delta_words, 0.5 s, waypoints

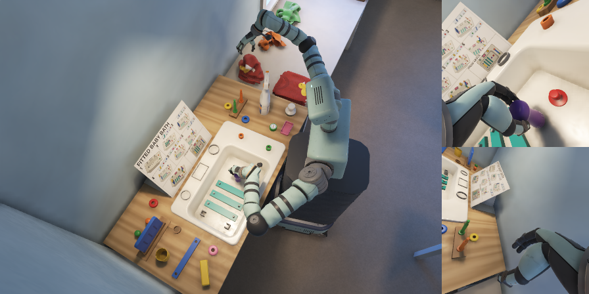R 46 1204 1214, 0 100 0, -98 0 -19, 50, tips 12 8 105, 18 71 106, 3 71 105. L -27 1523 632, 0 100 0, 83 0 -56, 35, tips 12 -16 104, 18 -64 105, 3 -63 105. Base. Camera 1597, -7 88 47, 100 8 0

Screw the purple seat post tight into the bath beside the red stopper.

R right 0 tipaway 0t500500500i500501500m500500500 L down 2 cw 31 tipright 1 close 16t502480495i499515497m500508498 B500500500
